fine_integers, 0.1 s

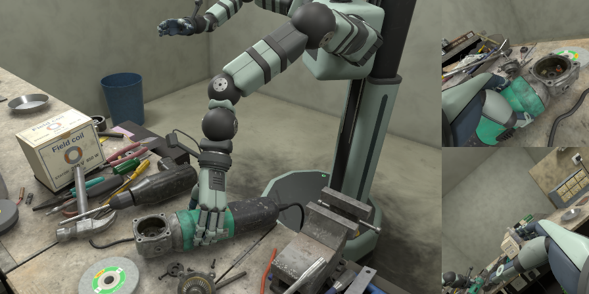R 577 -39 251, -16 99 7, 99 15 7, 81, tips 13 -10 103, 18 89 104, 3 90 105, -11 90 102. L 524 651 36, 40 11 -91, 24 -97 -1, 56, tips 14 -8 105, 16 -79 106, 3 -75 105, -11 -75 102. Camera 492 1119 505, -4 -85 -53, -100 6 -1
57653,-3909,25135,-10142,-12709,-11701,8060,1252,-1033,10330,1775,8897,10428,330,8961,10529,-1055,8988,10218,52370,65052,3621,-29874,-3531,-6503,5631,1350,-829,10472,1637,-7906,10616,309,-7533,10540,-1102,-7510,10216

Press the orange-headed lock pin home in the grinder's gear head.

57676,-3890,25113,-10138,-12710,-11708,8060,1251,-1032,10330,1776,8897,10428,329,8961,10529,-1056,8988,10219,53327,65804,3707,-30135,-2424,-6566,4143,1490,-3995,9747,1737,-6317,10709,402,-6403,10416,-1062,-7116,10216
